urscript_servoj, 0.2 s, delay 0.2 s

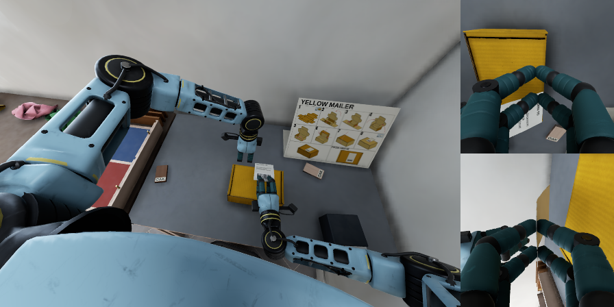R joints 31 35 -101 111 -55 -74 -76, 400 -29 976, 94 26 -24, -23 -6 -97, 0, tips 19 -6 130, 19 6 130, -19 6 131, -19 -6 131. L joints 91 19 -117 86 93 -64 -106, 474 62 987, 0 0 -100, 99 13 0, 0, tips 19 5 130, 19 -8 131, -19 -5 130, -19 8 130. Torso joints 863. Base. Camera 121 20 1550, 52 15 -84, 28 -96 0
servoj([0.5329, 0.6055, -1.7555, 1.9323, -0.9614, -1.2829, -1.3316]) # right
rq_move(255) # right
set_thumb([0.019, -0.006, 0.130]) # right
set_index([0.019, 0.006, 0.130]) # right
set_middle([-0.019, 0.006, 0.131]) # right
set_ring([-0.019, -0.006, 0.131]) # right
servoj([1.5841, 0.3311, -2.0370, 1.5080, 1.6145, -1.1126, -1.8465]) # left
rq_move(255) # left
set_thumb([0.019, 0.005, 0.130]) # left
set_index([0.019, -0.008, 0.131]) # left
set_middle([-0.019, -0.005, 0.130]) # left
set_ring([-0.019, 0.008, 0.130]) # left
set_torso([0.863])
set_base([0.000, 0.000, 0.0000])

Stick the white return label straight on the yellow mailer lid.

servoj([0.5199, 0.5629, -1.7925, 1.8171, -1.0010, -1.2778, -1.2459]) # right
set_thumb([0.019, 0.003, 0.125]) # right
set_index([0.019, -0.009, 0.122]) # right
set_middle([-0.019, -0.013, 0.121]) # right
set_ring([-0.019, 0.013, 0.120]) # right
servoj([1.4705, 0.0995, -1.9887, 1.2107, 1.6912, -1.1621, -1.9170]) # left
rq_move(254) # left
set_thumb([0.019, 0.003, 0.130]) # left
set_index([0.019, -0.005, 0.129]) # left
set_middle([-0.019, -0.001, 0.129]) # left
set_ring([-0.019, 0.004, 0.128]) # left
set_base([0.000, 0.000, -0.0001])
